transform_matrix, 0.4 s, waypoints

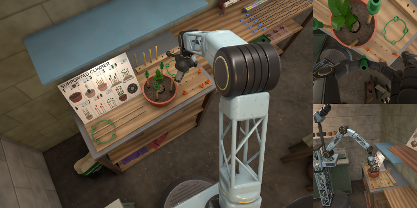R 731 -198 1097, 3 2 -100, 59 -80 0, 19, tips 0 -25 159, 30 107 170, 0 18 161, -30 110 169. Base. Camera 209 182 2051, 40 -16 -90, -44 -90 -3
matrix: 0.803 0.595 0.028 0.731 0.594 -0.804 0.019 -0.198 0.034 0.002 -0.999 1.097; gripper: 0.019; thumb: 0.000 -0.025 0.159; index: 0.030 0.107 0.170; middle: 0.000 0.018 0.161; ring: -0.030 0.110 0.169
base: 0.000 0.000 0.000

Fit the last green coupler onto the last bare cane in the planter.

matrix: 0.852 0.524 0.005 0.728 0.524 -0.852 0.006 -0.151 0.007 -0.002 -1.000 1.124; gripper: 0.004; thumb: 0.000 -0.013 0.153; index: 0.030 0.104 0.172; middle: 0.000 0.001 0.151; ring: -0.030 0.113 0.167
